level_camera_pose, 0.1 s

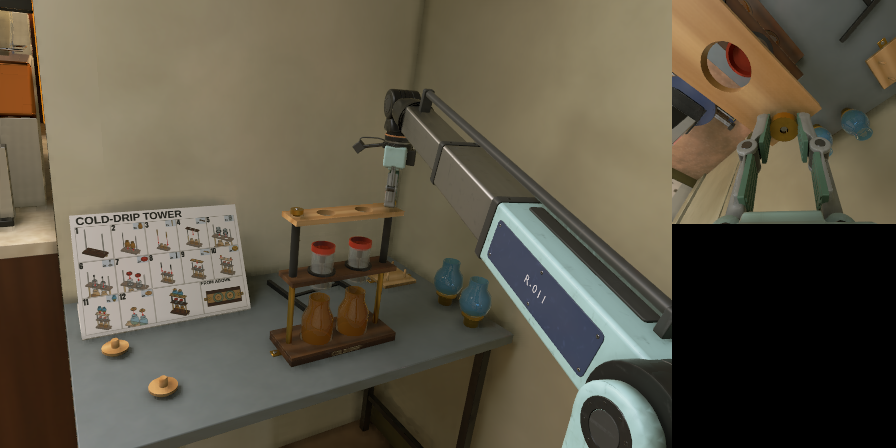R 162 304 1146, 0 100 0, 20 0 98, 27. Camera 1433, 3 32 95, 100 -9 0
R540576536500600500520500598027

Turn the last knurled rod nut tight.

R541576536500600500572500569000
